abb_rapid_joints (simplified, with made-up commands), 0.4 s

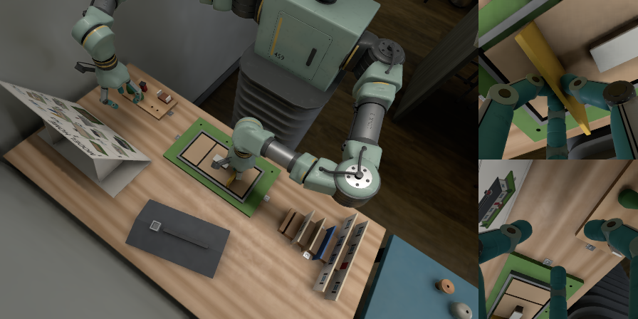R joints 89 68 -90 103 -125 108 0, 454 -412 169, 0 1 -100, -100 1 0, 57, tips 0 -36 146, 31 18 146, -32 18 147. L joints 85 19 -104 113 -129 93 -22, 399 30 72, 0 0 -100, -1 -100 0, 0, tips 0 10 145, 5 -5 144, -4 -5 146. Torso joints 388. Base. Camera 732 151 859, -42 -16 -89, -55 82 11
T_ROB_R: MoveAbsJ [89.3,68.0,-90.0,102.6,-125.0,108.3,0.4], v10, fine, tool0;
T_ROB_R: g_MoveTo 56.6;
T_ROB_R: Set_thumb [0.0,-36.4,146.3];
T_ROB_R: Set_index [31.2,18.0,146.5];
T_ROB_R: Set_middle [-31.5,18.2,146.6];
T_ROB_L: MoveAbsJ [84.8,18.5,-103.5,112.7,-128.7,93.0,-22.3], v10, fine, tool0;
T_ROB_L: g_MoveTo 0.0;
T_ROB_L: Set_thumb [0.0,10.2,145.2];
T_ROB_L: Set_index [5.1,-4.9,144.0];
T_ROB_L: Set_middle [-4.1,-4.7,145.6];
Set_torso [387.7];
Set_base [0.0,0.0,0.0];

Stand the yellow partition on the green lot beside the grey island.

T_ROB_R: MoveAbsJ [89.3,67.9,-90.0,102.4,-125.0,108.4,0.3], v10, fine, tool0;
T_ROB_R: g_MoveTo 56.8;
T_ROB_R: Set_thumb [0.0,-37.0,146.2];
T_ROB_R: Set_index [31.6,18.1,146.5];
T_ROB_R: Set_middle [-31.4,18.4,146.5];
T_ROB_L: MoveAbsJ [84.6,18.4,-103.7,112.3,-128.6,92.9,-22.5], v10, fine, tool0;
T_ROB_L: Set_thumb [0.0,11.2,145.2];
T_ROB_L: Set_index [6.1,-5.0,144.0];
T_ROB_L: Set_middle [-5.1,-4.7,145.6];
Set_base [0.1,-0.1,0.0];
